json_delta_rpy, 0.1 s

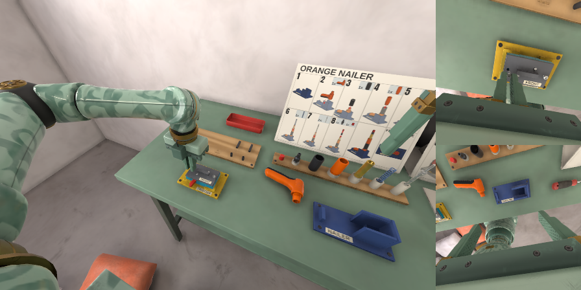R 469 -200 279, -1 0 -100, 0 -100 0, 110. L 454 237 61, -1 1 -100, -3 -100 -1, 8. Base. Head 24 43. Camera 200 33 448, 67 29 -69, 40 -92 0

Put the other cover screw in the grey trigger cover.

{"left": {"position": {"x": 1.3, "y": 0.4, "z": -1.5}, "grip": 0.06}}
